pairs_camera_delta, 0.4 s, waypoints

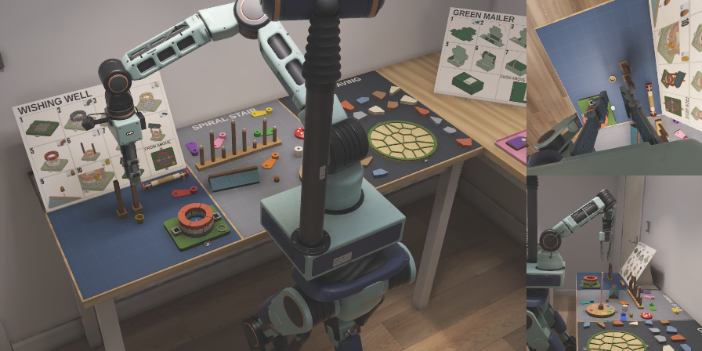R -337 -6 1603, 1 79 62, -48 -54 69, 30. Base. Camera 1957, 0 -78 -62

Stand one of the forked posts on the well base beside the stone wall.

position x=-52 y=-6 z=+18 rotation rx=+0.3 ry=-0.7 rz=+0.0
